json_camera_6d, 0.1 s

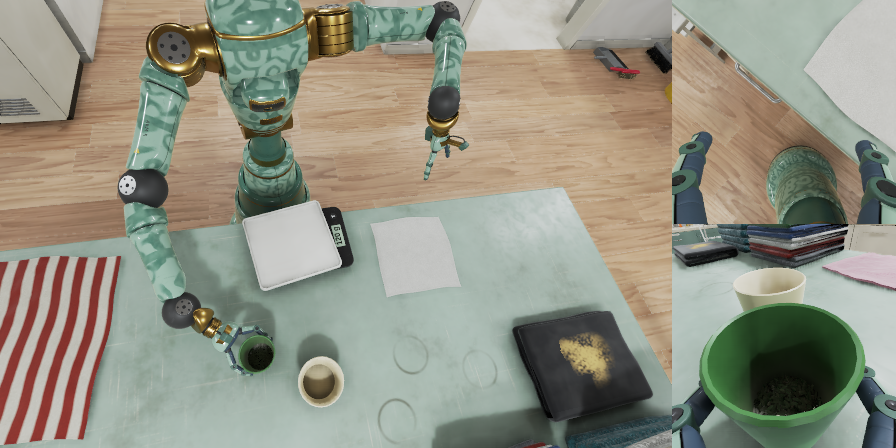R -154 261 659, 79 57 21, -45 78 -43, 58, tips 0 -35 96, 0 34 97. L 254 -147 830, 15 63 76, -67 63 -39, 83, tips 0 50 96, 0 -49 97. Camera 782, 11 -43 -89
{"right": {"position": [-0.154, 0.261, 0.659], "rotation": [0.412, -0.250, -0.876, -0.449, 0.781, -0.434], "gripper": 0.058, "thumb": [0.000, -0.035, 0.096], "index": [0.000, 0.034, 0.097]}, "left": {"position": [0.254, -0.147, 0.830], "rotation": [0.727, 0.450, -0.519, -0.669, 0.634, -0.388], "gripper": 0.083, "thumb": [0.000, 0.050, 0.096], "index": [0.000, -0.049, 0.097]}}

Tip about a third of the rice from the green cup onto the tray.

{"right": {"position": [-0.151, 0.246, 0.636], "rotation": [0.418, -0.258, -0.871, -0.440, 0.781, -0.443], "gripper": 0.043, "thumb": [0.000, -0.016, 0.095], "index": [0.000, 0.006, 0.092]}, "left": {"position": [0.254, -0.147, 0.830], "rotation": [0.727, 0.449, -0.520, -0.668, 0.636, -0.386], "gripper": 0.083, "thumb": [0.000, 0.049, 0.096], "index": [0.000, -0.049, 0.097]}}
